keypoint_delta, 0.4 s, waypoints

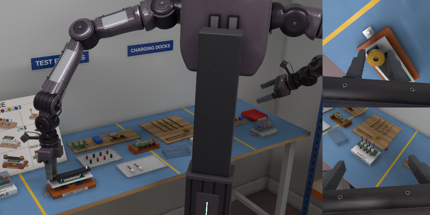R 449 642 1752, -76 52 39, 32 -22 92, 110. L -384 840 1382, 0 100 0, 13 0 99, 37. Base. Camera 922, 1 38 93, 100 -2 0

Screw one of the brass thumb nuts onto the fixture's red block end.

R500500500500500500500500500 L500500501456500484546500512 B500500500
